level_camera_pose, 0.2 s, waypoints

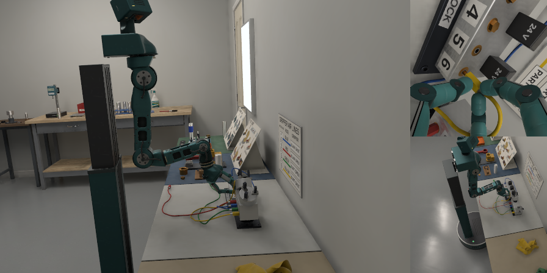R 99 561 1514, 76 65 -1, 65 -76 3, 9, tips 0 -17 152, 9 5 150, -9 5 150. Base. Camera 646, -1 20 98, 100 6 0
R525640628576565499565424503009t500500500i500500500m500500500 B500500500

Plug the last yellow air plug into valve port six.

R525641628576565499565424503000i487492492m512492492
